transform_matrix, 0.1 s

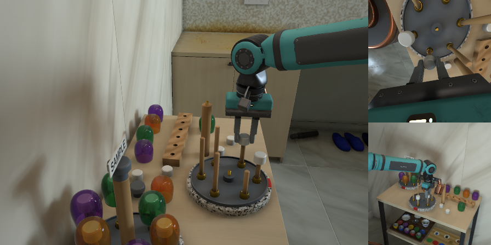R 491 -331 896, 0 0 -100, 100 -6 0, 29. Camera 621 371 1316, 4 -88 -47, -100 -4 0
matrix: 0.061 0.998 0.003 0.491 0.998 -0.061 -0.001 -0.331 -0.001 0.003 -1.000 0.896; gripper: 0.029

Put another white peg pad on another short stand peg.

matrix: 0.061 0.998 0.004 0.491 0.998 -0.061 -0.002 -0.331 -0.001 0.004 -1.000 0.884; gripper: 0.023
